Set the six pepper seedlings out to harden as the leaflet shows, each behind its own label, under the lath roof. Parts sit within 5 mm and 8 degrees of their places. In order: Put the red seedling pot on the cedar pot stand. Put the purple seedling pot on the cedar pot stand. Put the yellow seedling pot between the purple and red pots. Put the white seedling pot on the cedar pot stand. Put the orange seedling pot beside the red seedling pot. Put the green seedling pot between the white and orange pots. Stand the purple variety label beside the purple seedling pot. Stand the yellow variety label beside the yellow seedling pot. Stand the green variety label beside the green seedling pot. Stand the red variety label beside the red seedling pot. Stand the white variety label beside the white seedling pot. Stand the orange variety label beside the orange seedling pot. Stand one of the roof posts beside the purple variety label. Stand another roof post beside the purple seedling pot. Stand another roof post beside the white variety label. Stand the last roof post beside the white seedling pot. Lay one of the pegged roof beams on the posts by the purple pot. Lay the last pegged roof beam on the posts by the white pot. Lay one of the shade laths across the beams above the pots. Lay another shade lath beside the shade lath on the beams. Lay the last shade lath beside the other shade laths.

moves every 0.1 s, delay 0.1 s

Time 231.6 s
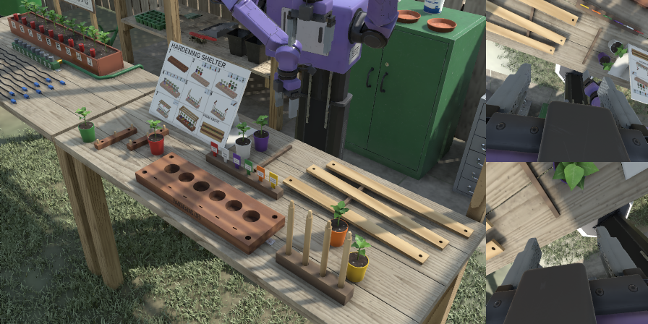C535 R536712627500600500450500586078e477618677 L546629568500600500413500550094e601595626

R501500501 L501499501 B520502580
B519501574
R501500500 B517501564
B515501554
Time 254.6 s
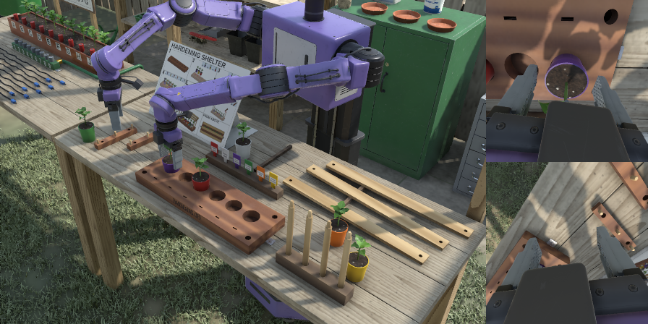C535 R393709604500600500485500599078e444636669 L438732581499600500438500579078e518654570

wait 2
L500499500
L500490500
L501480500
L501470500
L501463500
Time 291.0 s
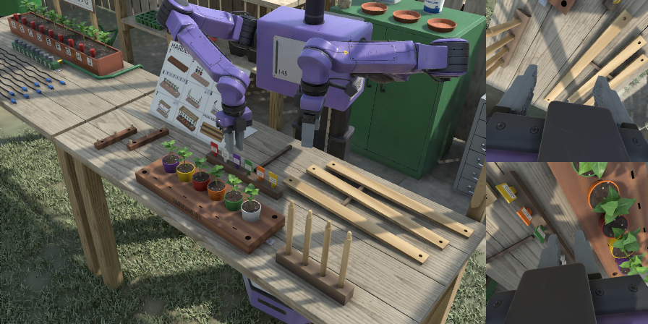C535 R491707563500600499415499447022e445624625 L541671522500600500529500596079e624622536

R503524560501480500500e480510530
R503529546501484500500e484515519
R502530531501488500500
R501527517501491500500
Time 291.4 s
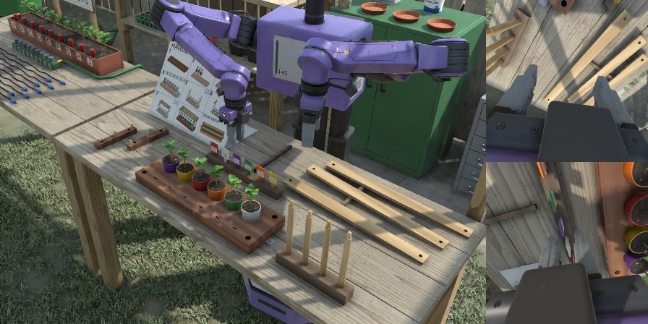C535 R492714582500600499429499430022e437626636 L541670522500600500529500596079e624622536

R500520508
R500511503
hold
hold
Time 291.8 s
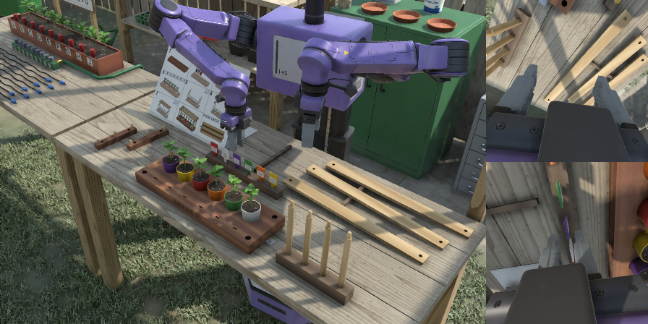C535 R492720585500600500433500426022e435630636 L541671522500600500529500596079e624622536

hold
hold
R500508500
R501516500
R501524501
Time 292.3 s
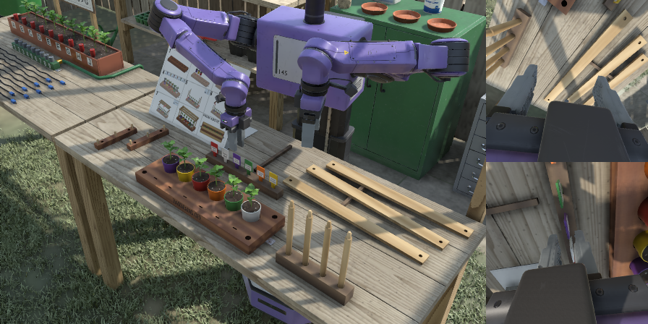C535 R492721585500600500433500426022e435631636 L541671522500600500529500596079e624622536

R500526500500499500500e499516491
R500523500
R500518500
R500511501
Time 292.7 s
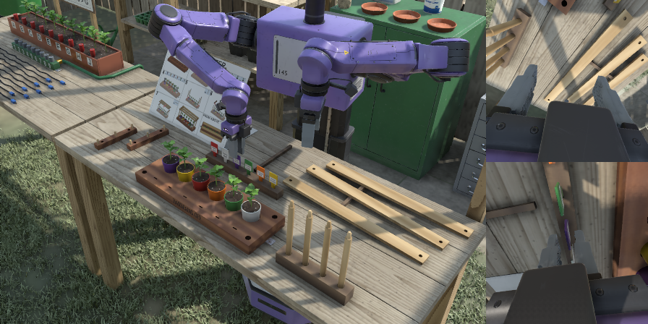C535 R492729585500600500434500425022e435635633 L541671522500600500529500596079e624622536

R500506500
hold
R500501500
hold
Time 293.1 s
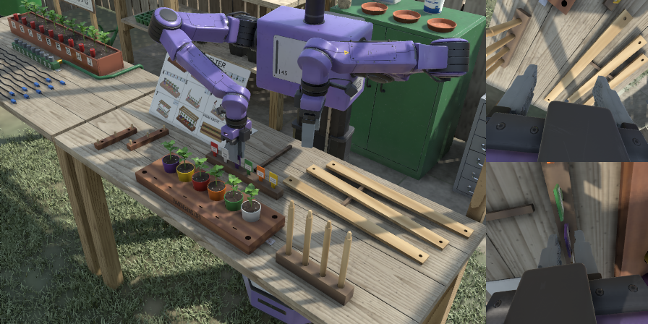C535 R492732585500600500434500425022e435637632 L541671522500600500529500596079e624622536

R500500500500500500478
hold
hold
hold
